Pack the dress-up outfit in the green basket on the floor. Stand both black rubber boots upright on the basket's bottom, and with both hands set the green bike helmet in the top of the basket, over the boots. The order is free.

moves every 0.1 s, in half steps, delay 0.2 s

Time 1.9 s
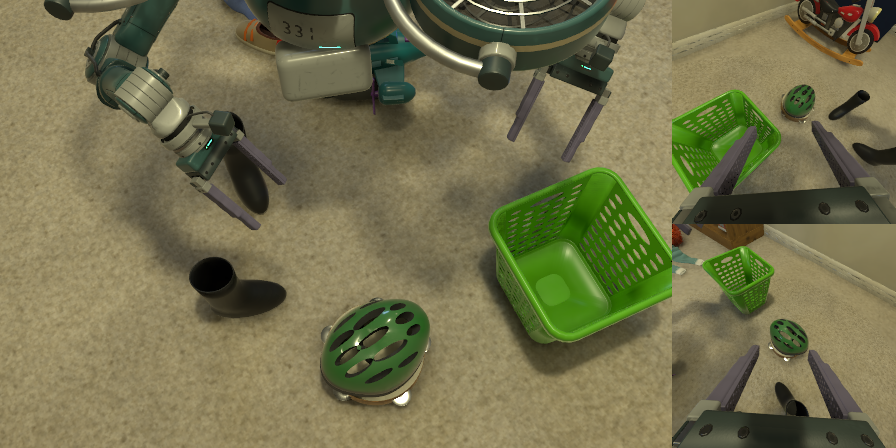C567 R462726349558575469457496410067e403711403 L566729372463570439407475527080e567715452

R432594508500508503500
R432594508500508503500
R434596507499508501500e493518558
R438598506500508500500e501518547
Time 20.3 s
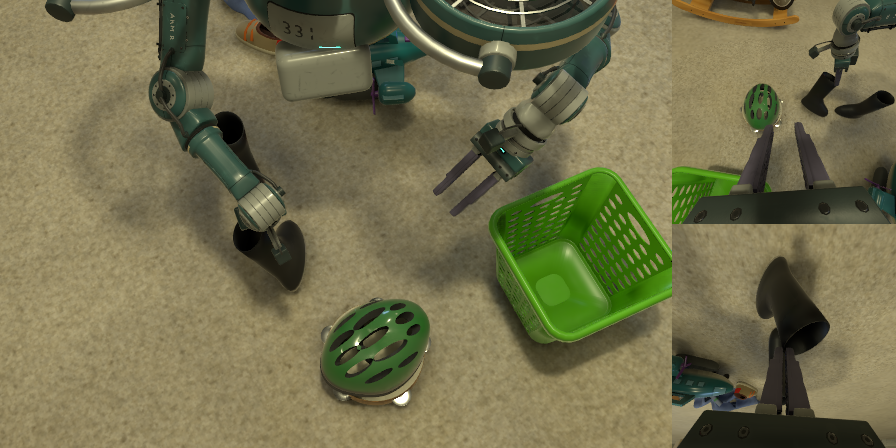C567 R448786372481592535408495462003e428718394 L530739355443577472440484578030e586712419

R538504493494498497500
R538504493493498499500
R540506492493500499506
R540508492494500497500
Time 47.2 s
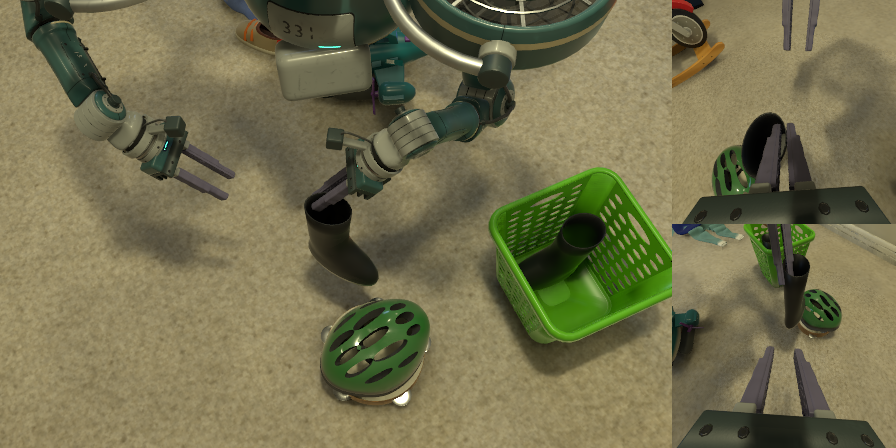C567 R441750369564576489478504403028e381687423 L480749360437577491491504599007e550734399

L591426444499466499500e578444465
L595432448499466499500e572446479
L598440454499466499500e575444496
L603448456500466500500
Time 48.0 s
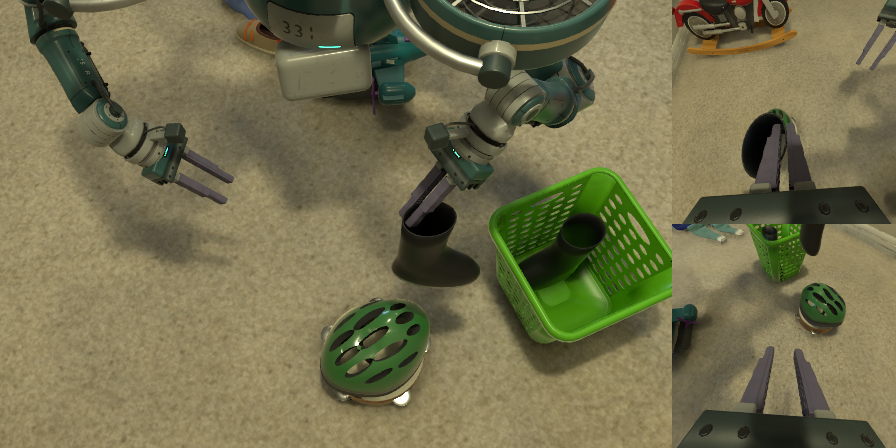C567 R440755370564576490478505402028e381688423 L517724341448577463446504584007e575717392

L624506480499466499500
L624518486499466499500
L627528492500464497500
L626536493500464497500
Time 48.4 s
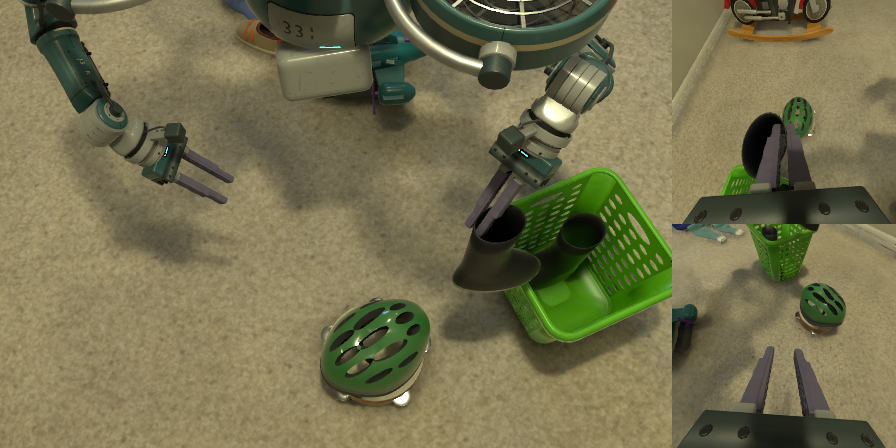C567 R440755370564576490478505402028e381688423 L538721336456576453431504572007e581715401

L623540496501464499500
L617544499501466499500
L602536497501470499500
L582528497501476499500
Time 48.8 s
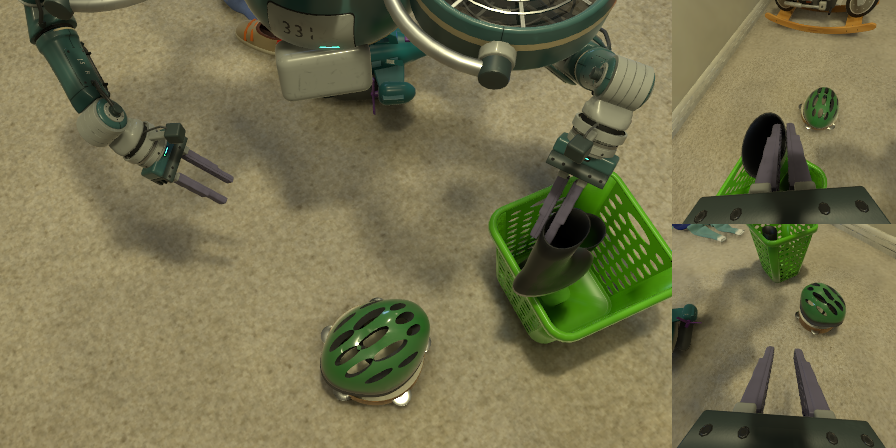C567 R440755370564576490478505402028e381688423 L565727334469576443414504551007e580718410

L552514496500484497500
L524508499
hold
hold
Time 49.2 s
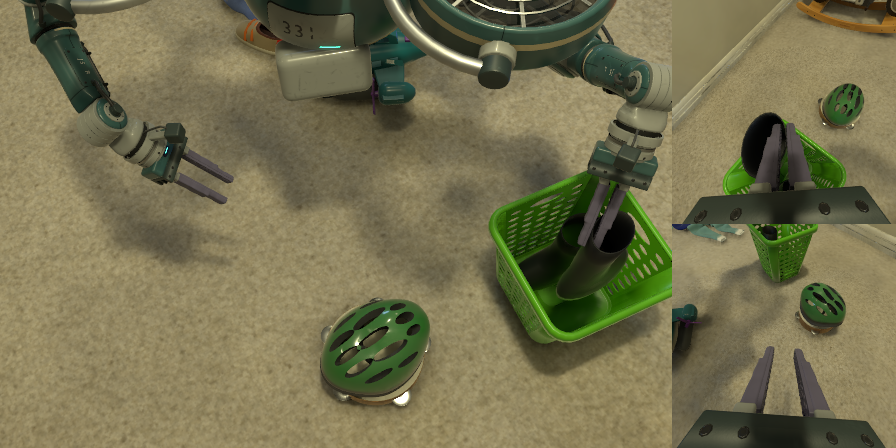C567 R440755370564576490478505402028e381688423 L581732334479576439407504537007e580719413

hold
L501532501
L500564503
L500596506e462536524
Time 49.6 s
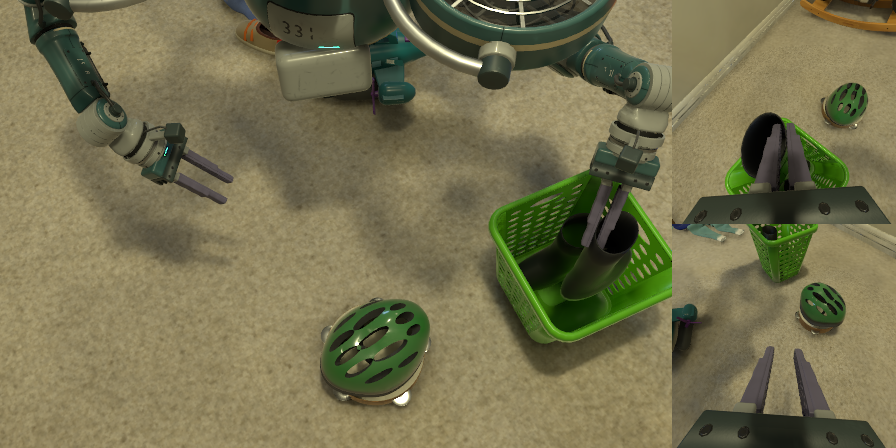C567 R440755370564576490478505402028e381688423 L582733334480576438407505536007e580719414

L497602506
L499610504
L500610506
L501610504
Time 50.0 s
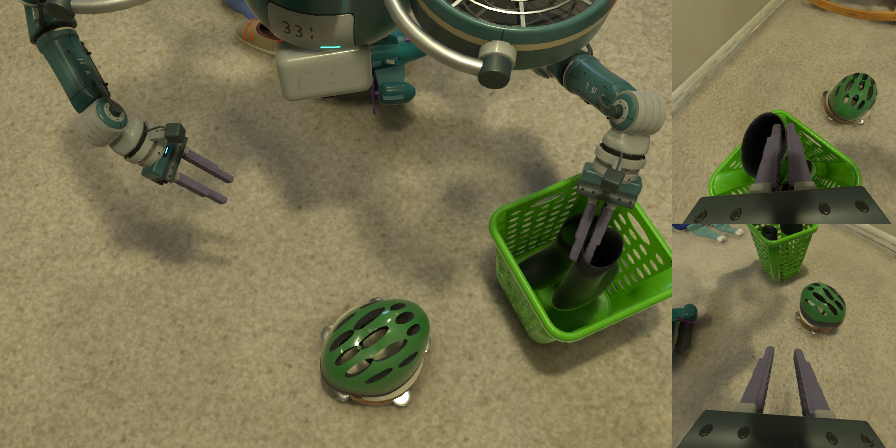C567 R440755370564576490478505402028e381688423 L582751335480576438407505536007e574725418

L500606506
L501594504e475516494
L500580503e479514490
L500562500501500499500e484510487
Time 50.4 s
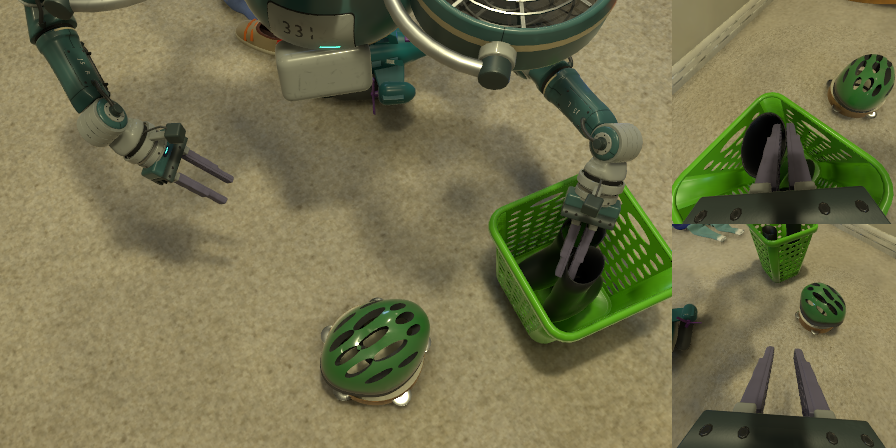C567 R440755370564576490478505402028e381688423 L582772335480576438407505536007e567730421

L500550500
L503544500
L503542500
L501544501
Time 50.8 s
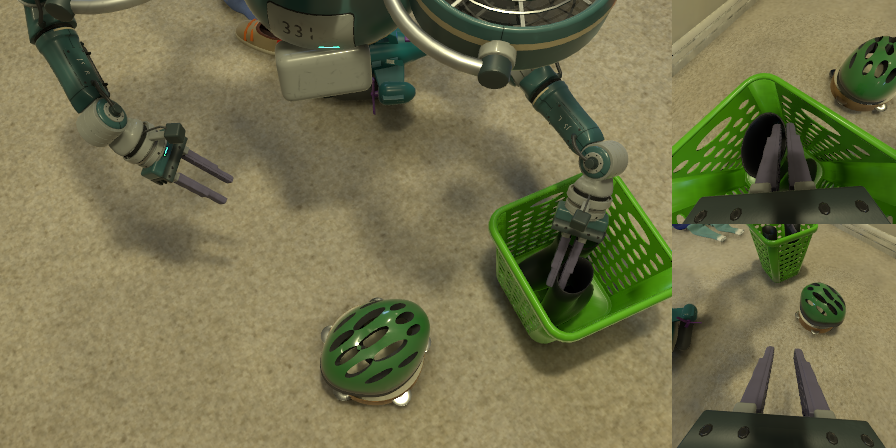C567 R440755370564576490478505402028e381688423 L581785336480576439407505536007e564732419

L500540500500500500521
L501526501
hold
hold
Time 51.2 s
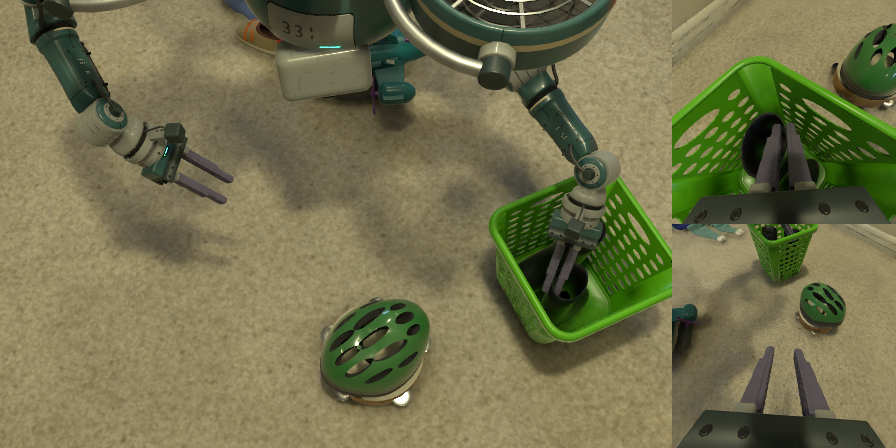C567 R440755370564576489478505402028e381688423 L581792335480576438407505536007e563732416

hold
hold
hold
hold
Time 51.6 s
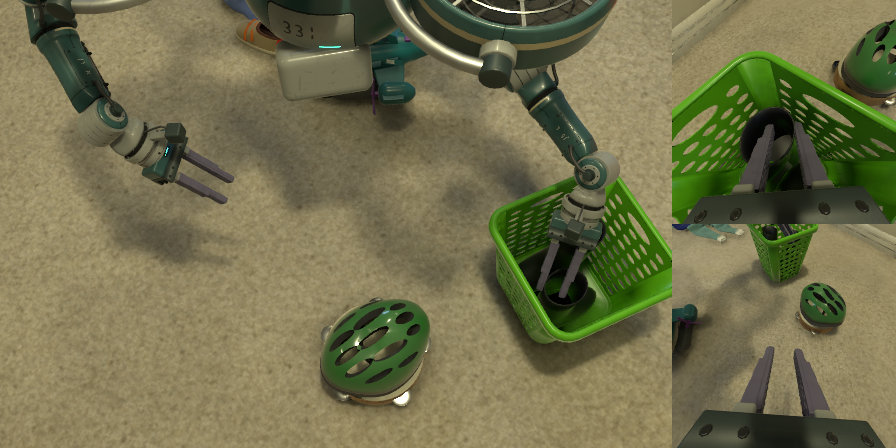C567 R440755370564576490478505402028e381688423 L582794336480576439407505536028e563732416

hold
L501500499
hold
hold
hold
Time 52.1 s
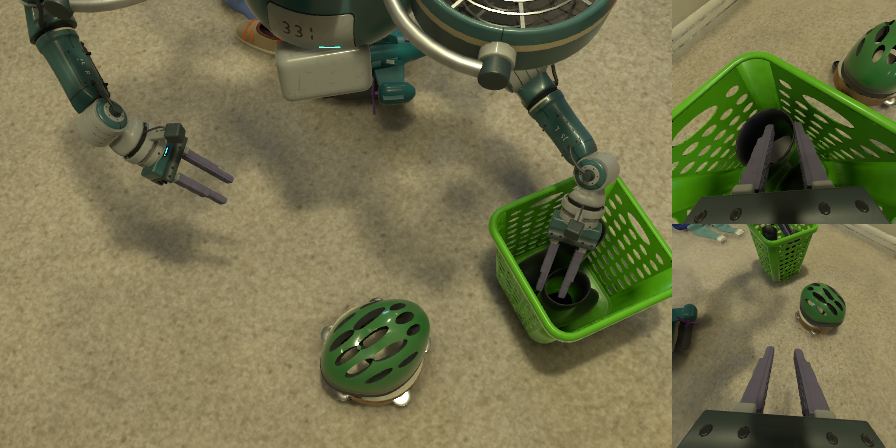C567 R440755370564576490478505402028e381688423 L582794336480576439407505536028e563732416

hold
hold
L503500500
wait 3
L503474503
L503446508500500500540
L504424518501502499540e510494535
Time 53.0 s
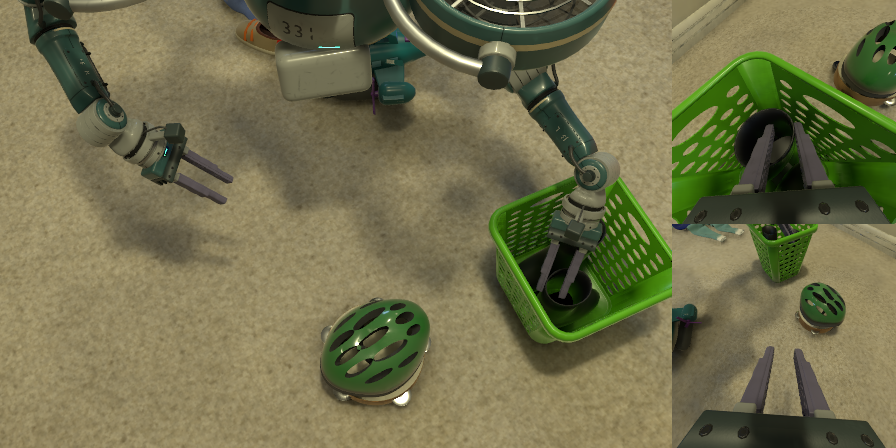C567 R440755370564576490478505402028e381688423 L582793336480576439407505536028e563732416

L499418527501506499540e510492538
L470418530501514496540
L436426530499524493540
L402452530500532492535
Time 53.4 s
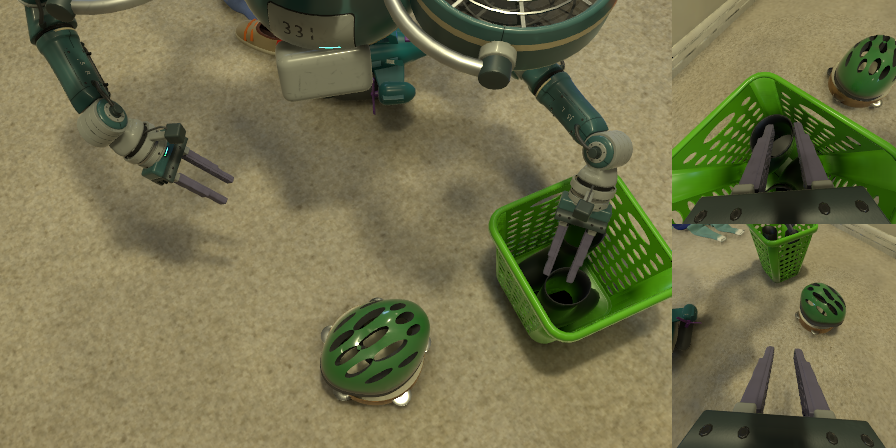C567 R440755370564576490478505402028e381688423 L582779340480577440408506538030e565731422

L385480527500534492500
L378506525499534490500
L380526524499532490500e458512525
L385542524499532490500e455514520
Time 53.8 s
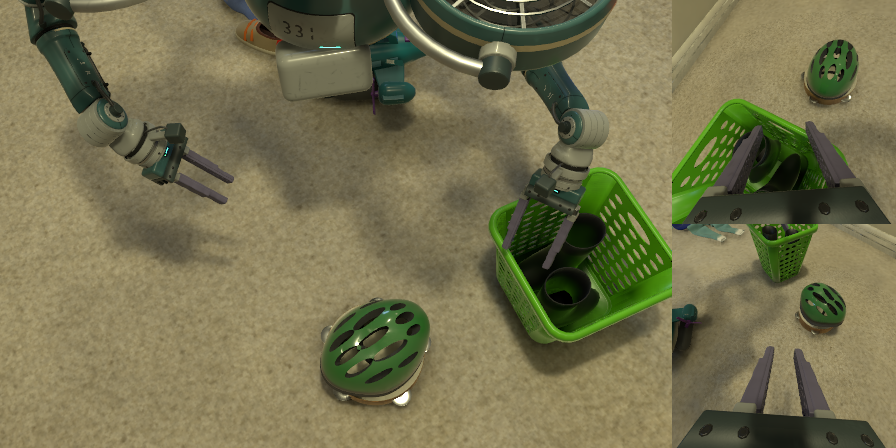C567 R440755370564576490478505402028e381688423 L564770345474579444418512556067e564730430

L390552520497532492500e456512515
L394562521496532490500e460510511
L398566520496532490500e462510507
L400568518496532490500e462510501
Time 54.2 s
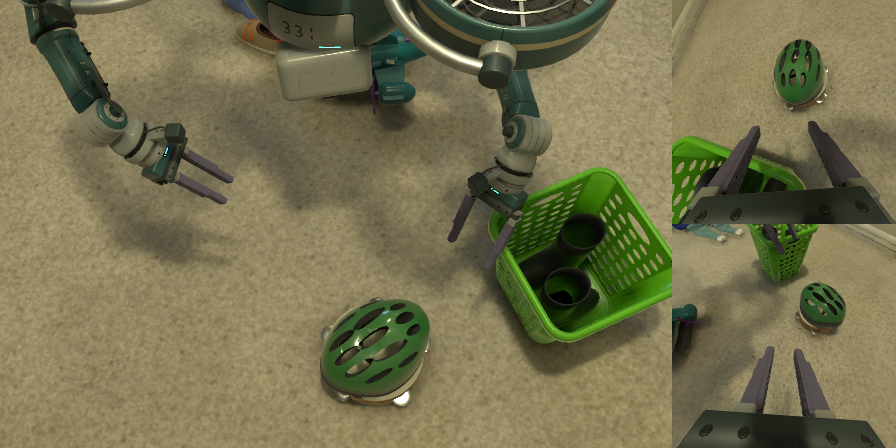C567 R440755370564576490478505402028e381688423 L542779349468580449432519571070e555733434

L400566515494530492500
L400566513494530492500
L398564511494530492500
L398564508494530492500
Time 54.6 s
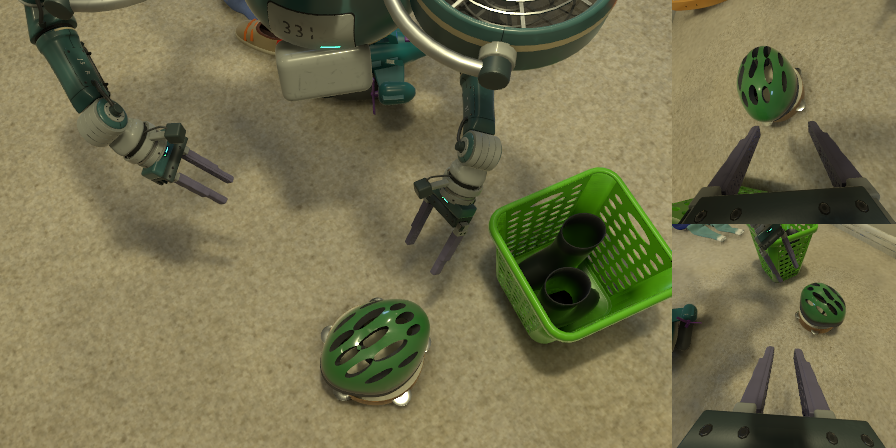C567 R440755370564576489478505402028e381688423 L522792352464581453450525583070e548734435

L400564507494530492500
L405566501493530493500
L414568496493528493500
L436562493494522494500
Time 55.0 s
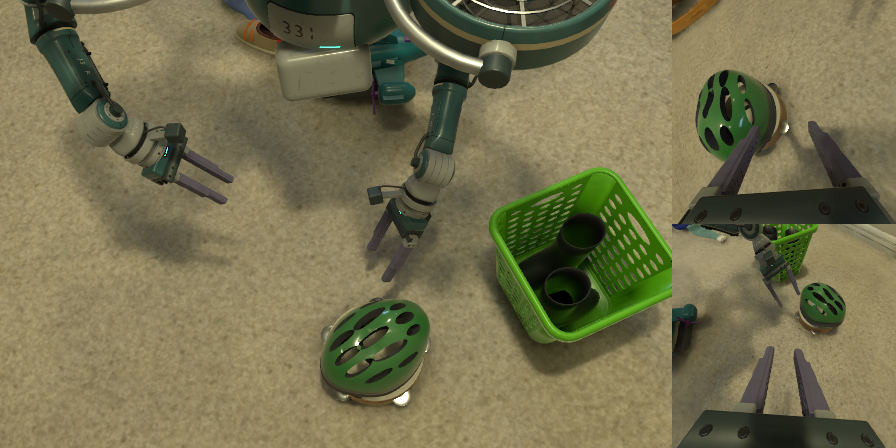C567 R440755370564576490478505402028e381688423 L502805354459581458470531590070e540737430

L458552491496518496500
L483530494
hold
hold
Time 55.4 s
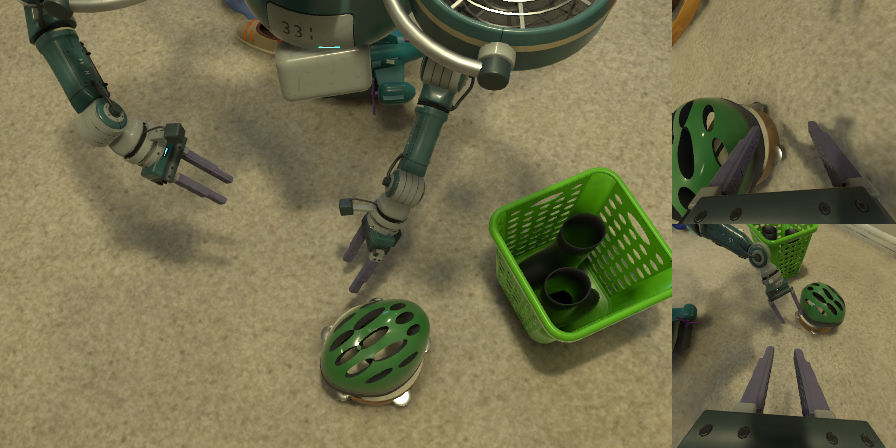C567 R440755370564577489478505402028e381688423 L490817352456581461484536592070e535738420

L501500501
hold
L500510494
L504524484500500497500
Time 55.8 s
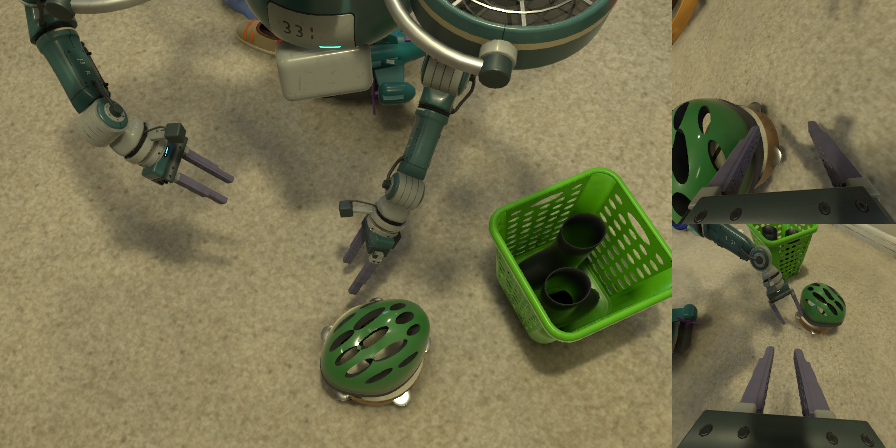C567 R440755370564576490478505402028e381688423 L490817352456581461485536592070e535739418

L507536476
L509540472500498497500
L509534472500498497500
L510522473
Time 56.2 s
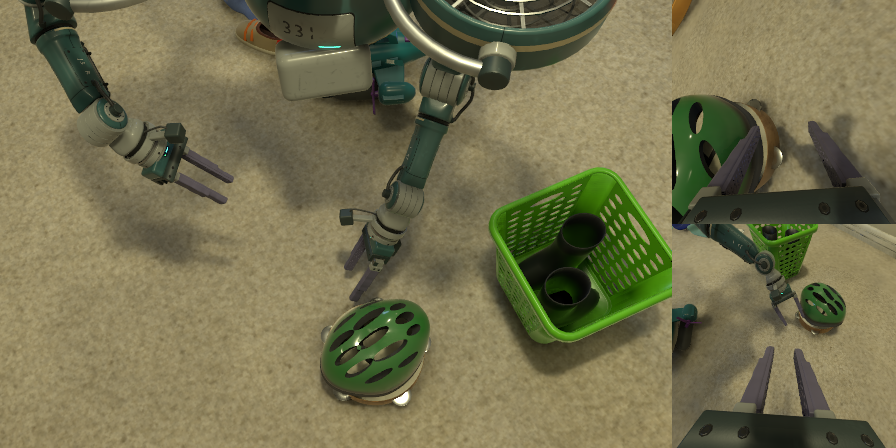C567 R440755370564576490478505402028e381688423 L491822349457582461485536592070e534738413

L510514476
L509510480501500499500
L506508483
L503508492
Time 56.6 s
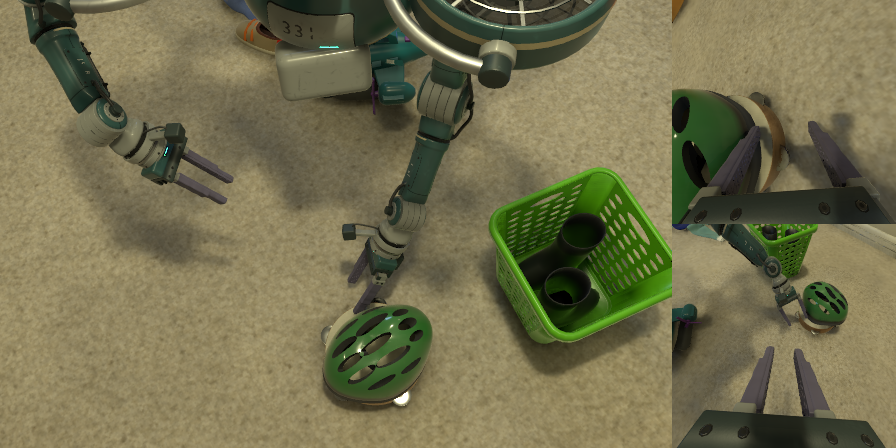C567 R440755370564576489478505402028e381688423 L492826344458582461485536592070e533737403

L501508496
hold
L499502501500500497500
hold
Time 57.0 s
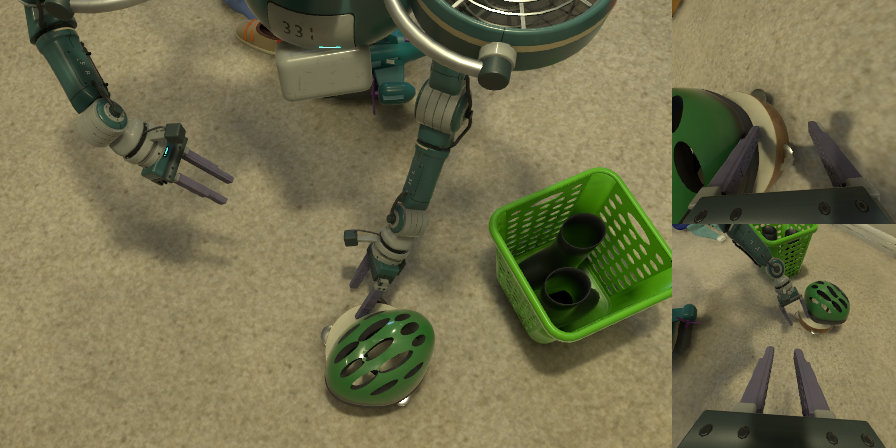C567 R440755370564576489478505402028e381688423 L493828342459582461485536592070e532736398

hold
L500502503501500501500
hold
hold
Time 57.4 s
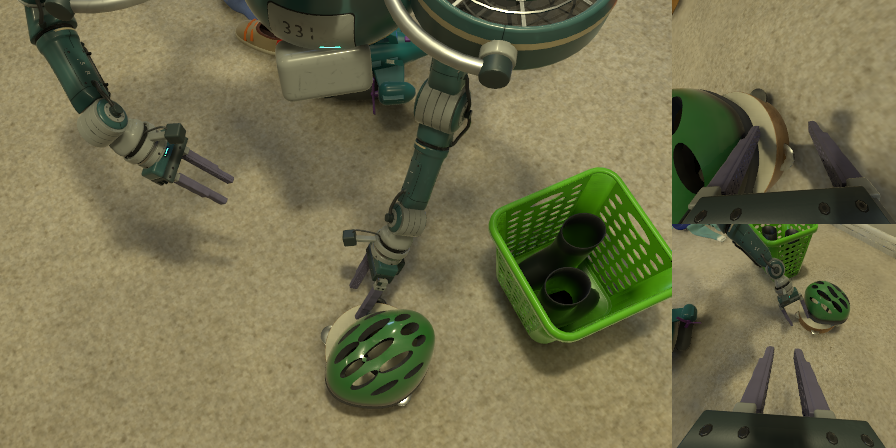C567 R440755370564576490478505402028e381688423 L493828342460583461485536592070e531736399

hold
L500504503
L500508503
L496508507
L491508511
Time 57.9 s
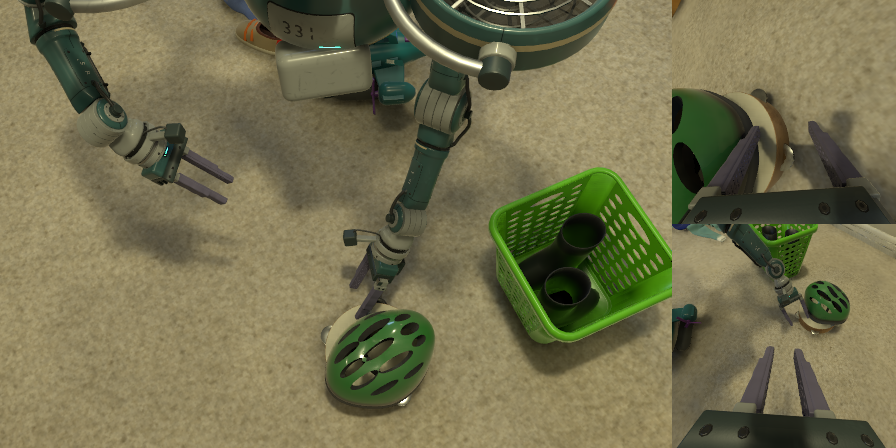C567 R440755370564576490478505402028e381688423 L493828342459582460485537592070e531736398

L486506514504502501500
L482506518
L476506524
L476506527506502503500
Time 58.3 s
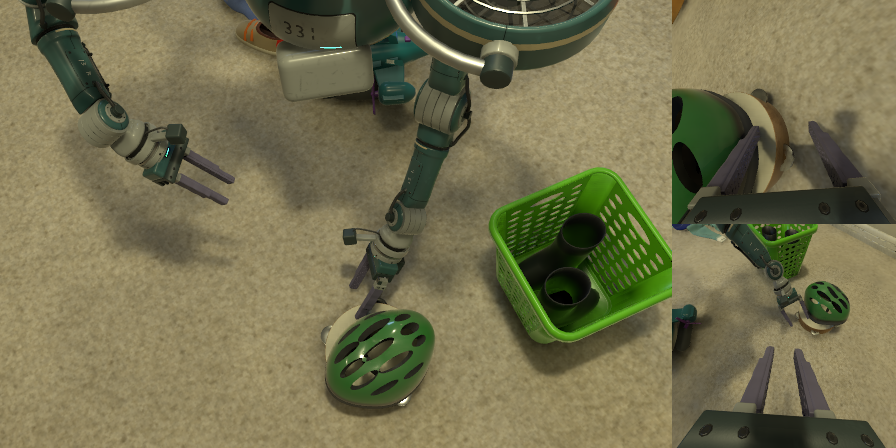C567 R441755369564576489478505402028e381688423 L493828342459581459485538591071e531736399

L479506524
hold
hold
hold
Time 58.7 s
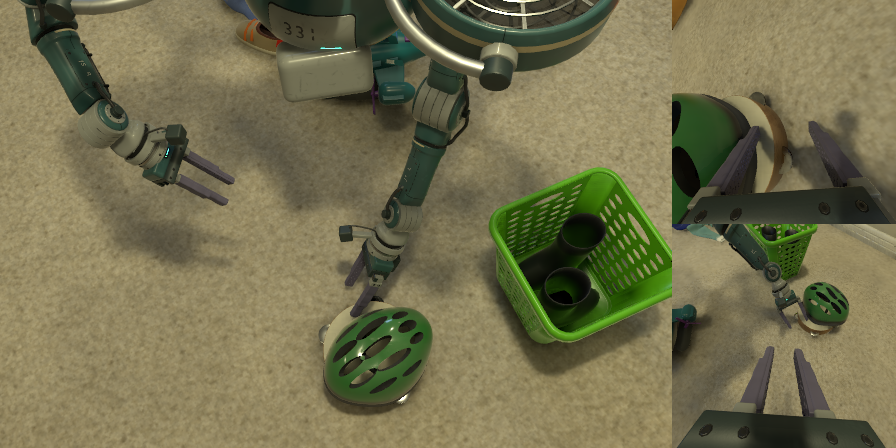C567 R440755369564576489478505402028e381688423 L490828344458581459484538591071e530736400

L493512516
L491514517
L486516523507504501500
L477514531508504503500
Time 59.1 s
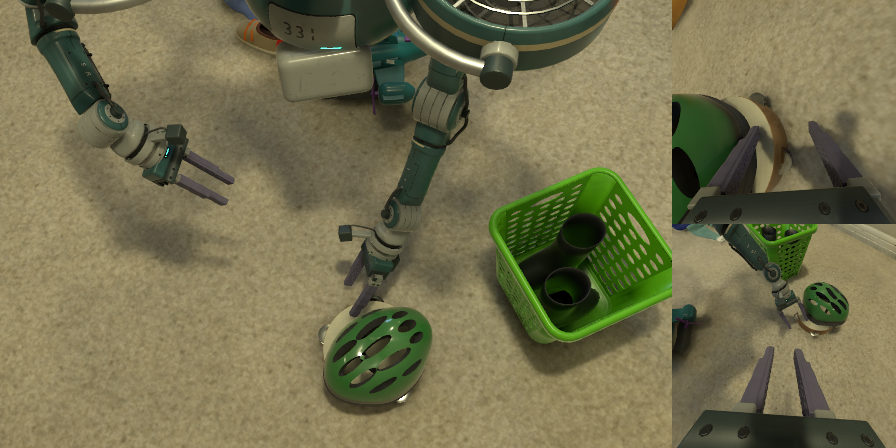C567 R441755369564576489478505402028e381688423 L490828344458581459485538591071e530736400

L470514541510506504500
L463512548
L459514555513508504500
L457512556513508504500
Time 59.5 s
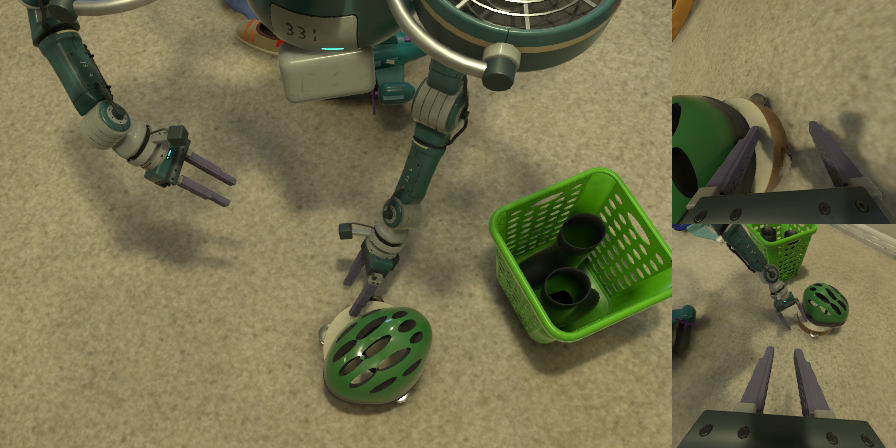C567 R442755369564576489478504402028e381688423 L490828344457579456485541590072e529736400

L465514555511508503500
L470514552511508503500
L472514551511508503500
L470512552513508504500
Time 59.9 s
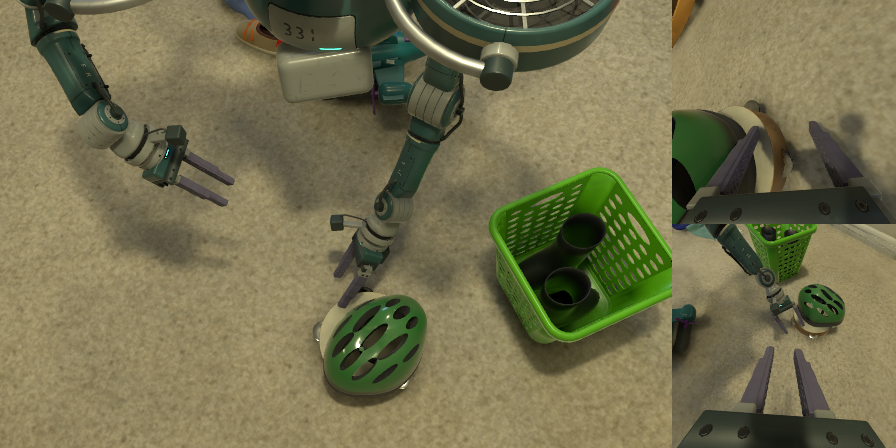C567 R441755369564576489478504402028e381688423 L484828349454578458486540590072e528737403

L476512547511506503500
hold
L490514530
hold
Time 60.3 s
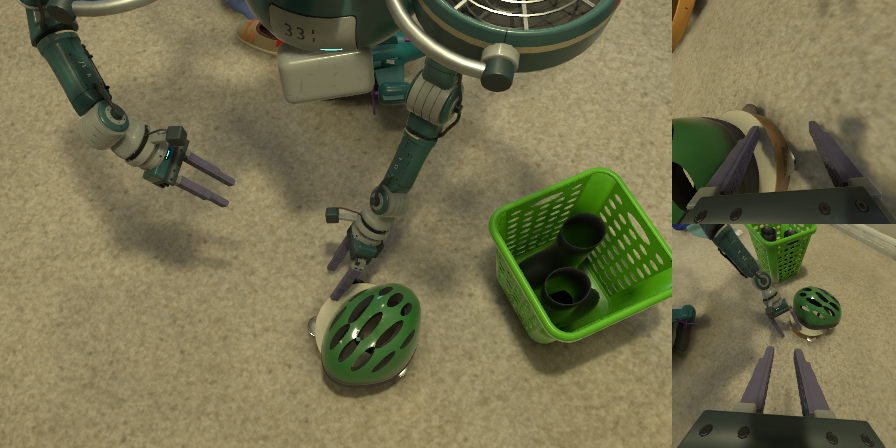C567 R441755369564576489478504402028e381688423 L481828353452578460488540591072e528737405

hold
hold
L496502518
L500492508
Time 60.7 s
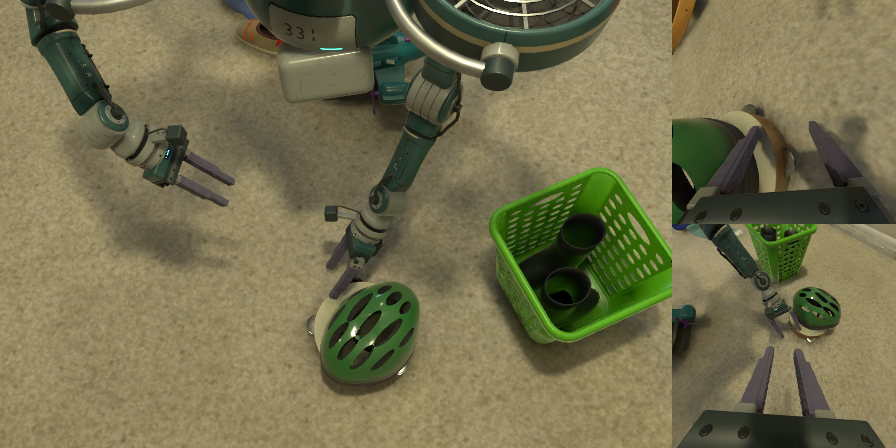C567 R441755369564576489478504402028e381688423 L480828353451577459488540591072e528737405

L508490494
L516490479504500499500
L521494468503500497500
L517500469
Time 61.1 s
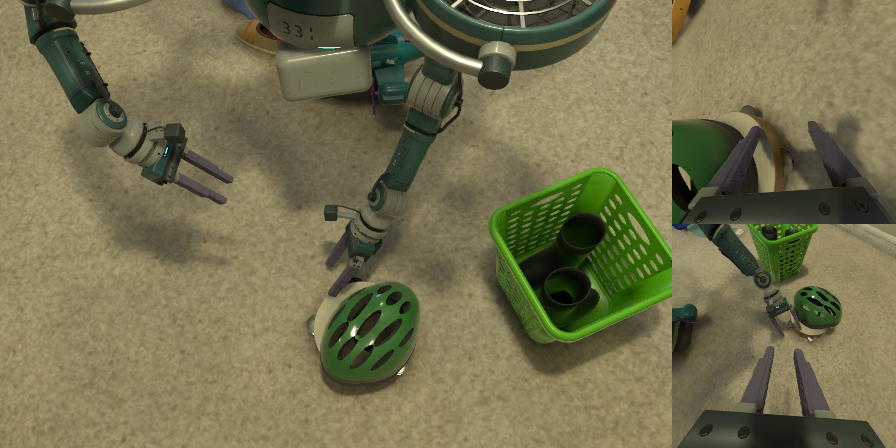C567 R440755370564576490478505402028e381688423 L480827354451579463489537592070e529737407

L509508483
L501514499
L497514508
L496514516
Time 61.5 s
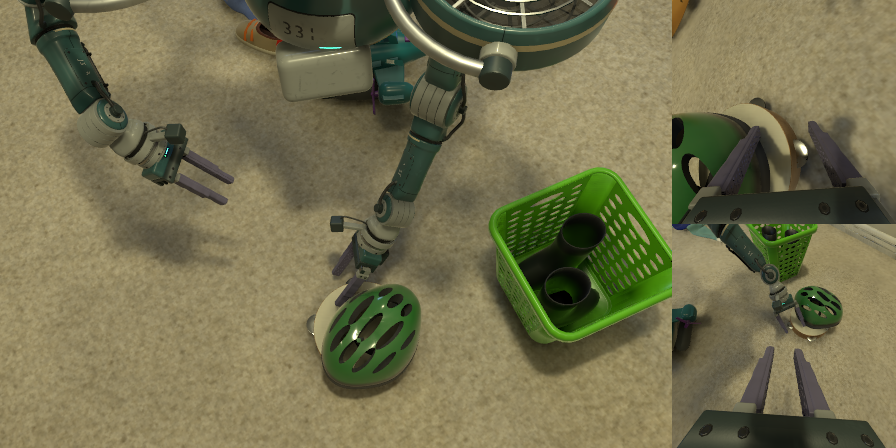C567 R440755369564576489478505402028e381688423 L484827349452580464490536593070e530736402

L480514534501502501500
L463512556504506504500
L442510580507512507500
L435512593507516507500
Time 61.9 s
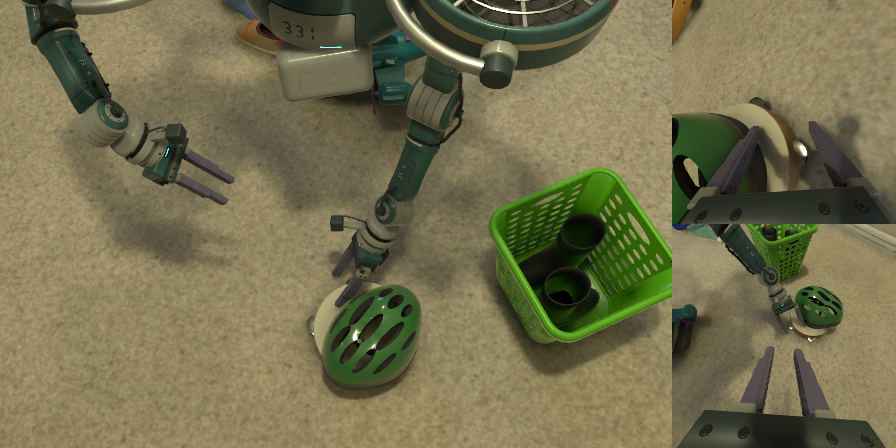C567 R441755369564576489478505402028e381688423 L483828349452579461489539592072e528736401

L433512600508520506500
L439510597508520506500
L442510597508522506500
L446510599508524506500
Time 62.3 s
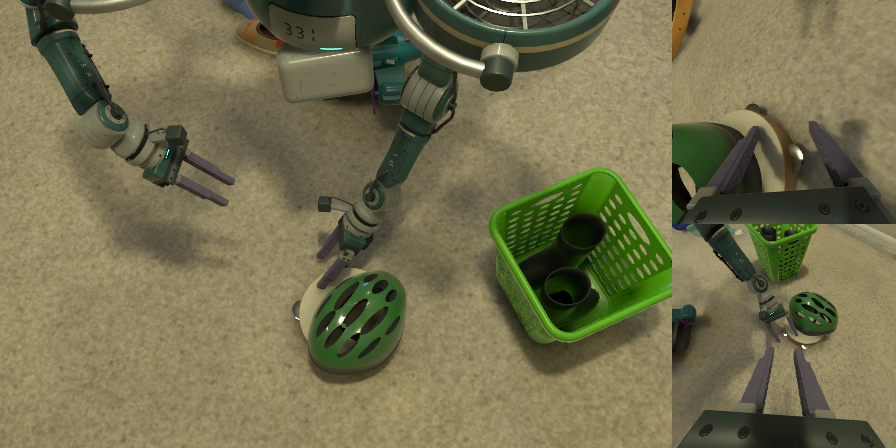C567 R441755369564576489478505402028e381688423 L475828359446576464494539592072e526737407

L452510602510526504500
L457510605508528503500
L466512607508528503500
L472512610508530503500
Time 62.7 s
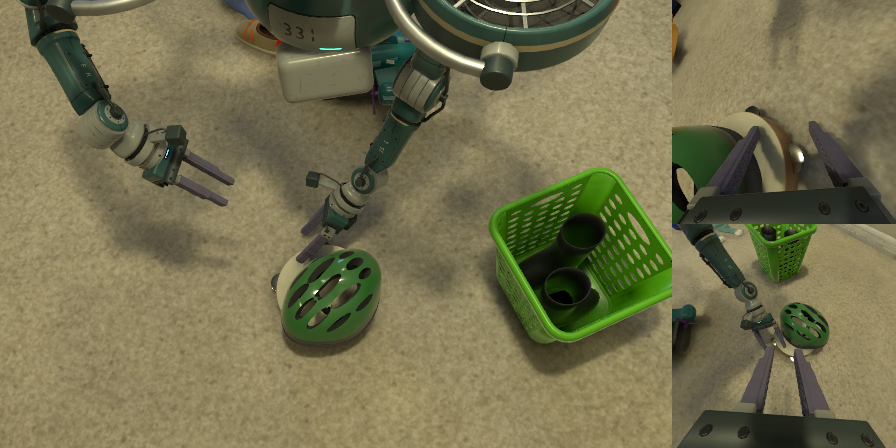C567 R441755369564576489478504402028e381688423 L463828375438574473506539592072e523737412

L480510610508530500500
L483510610510532499500
L487510600510528499500
L491510585508524500500
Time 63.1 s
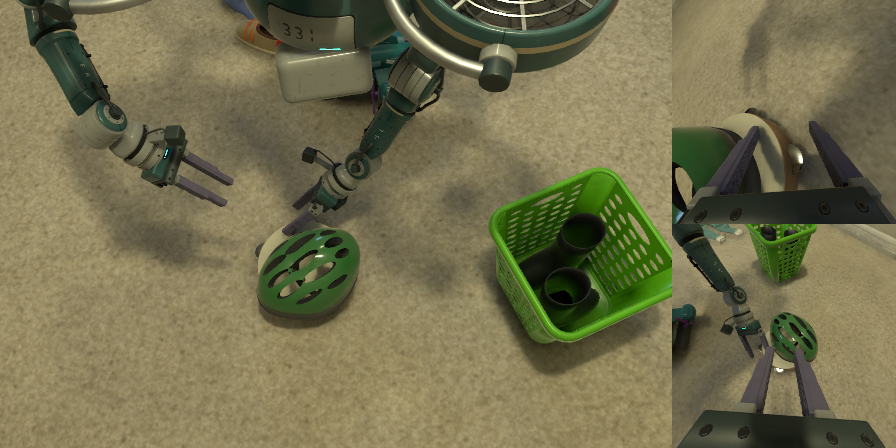C567 R440755369564576489478504402028e381688423 L457828391433572485522539589072e522737417

L496510561507516499500
hold
hold
hold
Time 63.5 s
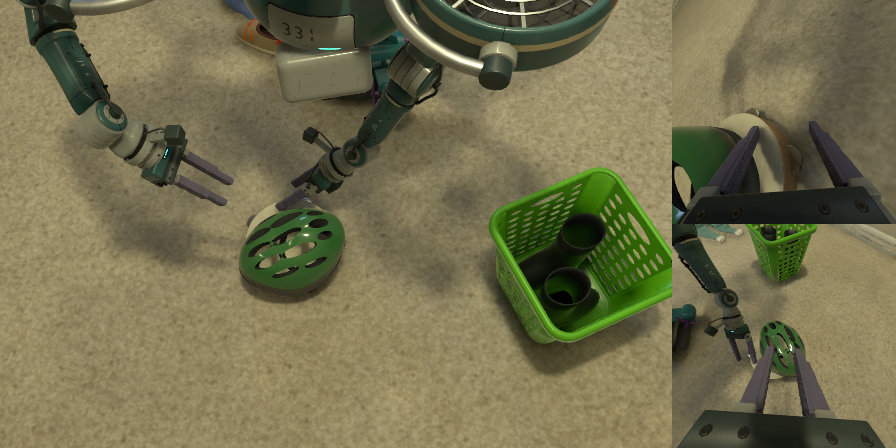C567 R440755369564576489478504402028e381688423 L455828403430571495534539585072e521737419

L507498518
L508484520
L510472518
L513462507504500499472
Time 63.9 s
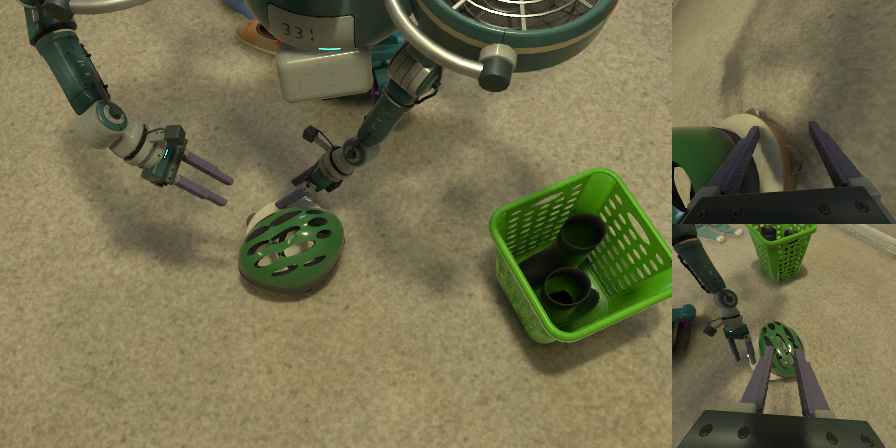C567 R440755369564576489478504402028e381688423 L455828404430572496535539585070e523737420

L527448490504500496500
L542436477504498490500
L562430469504496484500
L576430466506494480500
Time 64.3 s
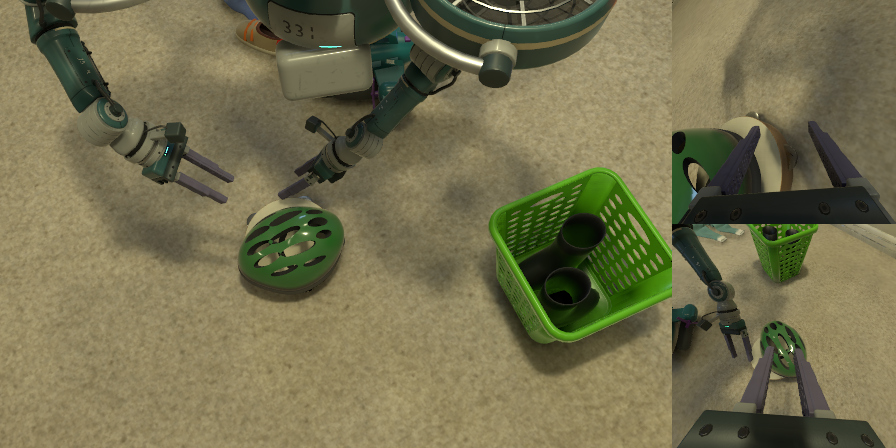C567 R440755370564576490478505402028e381688423 L457822407431573499536536586070e533738427

L585430461506496480500
R499506499500498503540 L586430456504498479500
R494526492501492510540 L582434452501502479500e537496497
R489550486501484518540 L584436448499504476500e533500485
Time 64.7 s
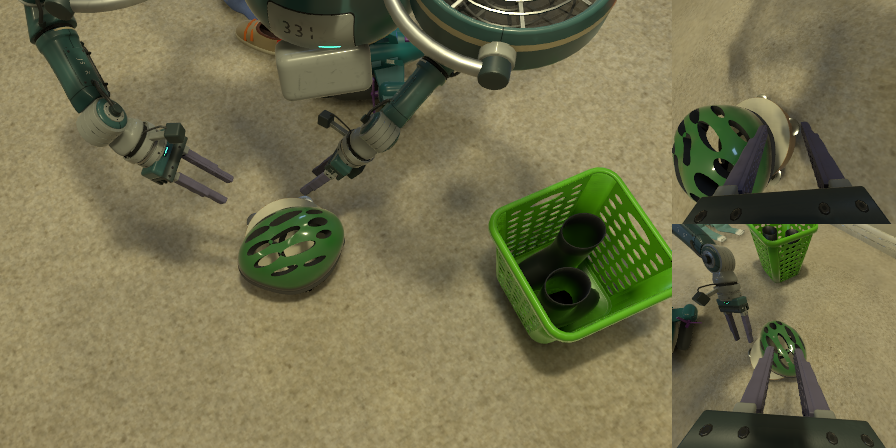C567 R440755370564576490478505402028e381688423 L472807400441581500538528588044e543735435

R484568482501478524540 L584440445497510475500e531502466
R483574480501476527540 L585444441494514475500e533504451
R482578479501476527534 L585446435493518473500e533504439
R482576479500476528500 L584448434490522473500
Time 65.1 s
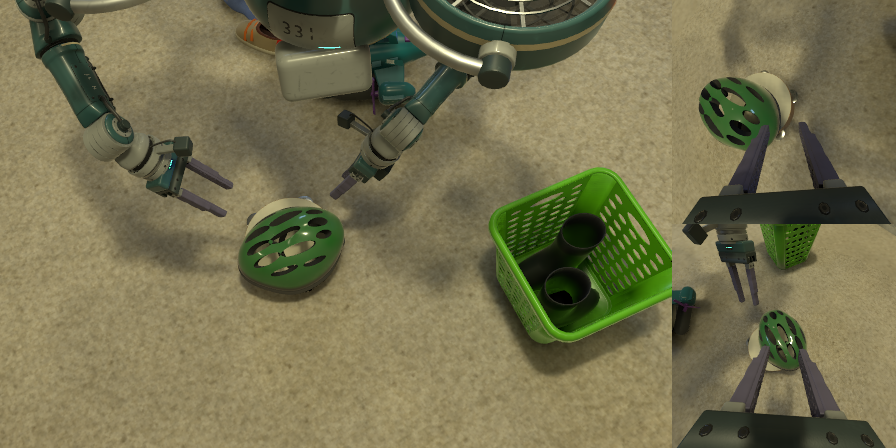C567 R438763368557582496487504401046e384691417 L488794390454589501544522587042e550735433

R479574479497476528500 L582448432490524473500e548490412
R480574477497476528500 L584450434490524473500e565474398
R480574477496476527500 L586452431490524473500e572456394
R482574476494476528500 L589452431489524472500e569442403
